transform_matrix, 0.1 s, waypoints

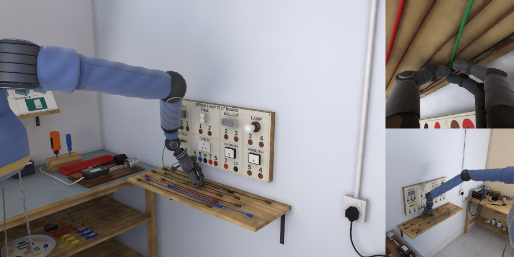R 977 -489 830, 30 -44 -85, 94 28 19, 0, tips 0 -12 159, 15 15 160, -15 4 158. Base. Camera -832 -1059 1577, 92 31 -24, 32 -95 -1
matrix: -0.151 0.941 0.304 0.977 0.855 0.279 -0.438 -0.489 -0.496 0.194 -0.846 0.830; gripper: 0.000; thumb: 0.000 -0.012 0.159; index: 0.015 0.015 0.160; middle: -0.015 0.004 0.158
base: 0.000 0.000 0.000

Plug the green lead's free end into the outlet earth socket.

matrix: -0.154 0.941 0.302 0.977 0.853 0.281 -0.441 -0.490 -0.499 0.190 -0.845 0.827; thumb: 0.000 -0.007 0.156; index: 0.015 0.010 0.159
base: 0.000 0.000 -0.001
